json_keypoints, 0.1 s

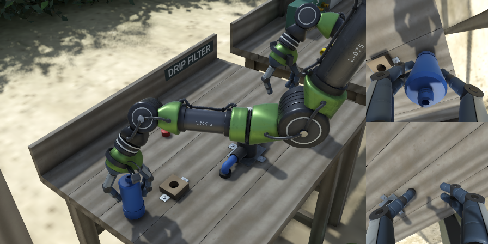R 484 -3 129, 0 0 -100, -34 -94 0, 54, tips 0 -36 146, 12 34 147, -12 35 147. L 469 590 77, 0 0 -100, 28 96 0, 46, tips 0 31 145, 12 -32 146, -12 -31 146. Camera -215 913 847, 64 -48 -60, -63 -78 -6
{"right": {"points": [484.2, -2.2, 249.1, 496.8, 32.0, 129.0, 471.5, -37.2, 129.2], "thumb": [0.0, -36.2, 145.9], "index": [11.5, 34.4, 146.5], "middle": [-11.5, 34.7, 146.7]}, "left": {"points": [468.9, 589.6, 196.6, 477.9, 621.2, 76.7, 459.6, 558.3, 76.6], "thumb": [0.0, 31.2, 144.6], "index": [11.5, -31.8, 146.3], "middle": [-11.5, -31.1, 146.2]}}

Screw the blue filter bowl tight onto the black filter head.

{"right": {"points": [484.0, -2.4, 249.2, 496.6, 31.9, 129.1, 471.3, -37.4, 129.3], "thumb": [0.0, -36.1, 146.0], "index": [11.5, 34.7, 146.5], "middle": [-11.5, 34.9, 146.7]}, "left": {"points": [466.9, 563.2, 239.3, 474.8, 587.3, 119.3, 458.5, 539.1, 119.3], "thumb": [0.0, 14.5, 140.8], "index": [11.5, -17.2, 143.4], "middle": [-11.5, -17.5, 143.4]}}
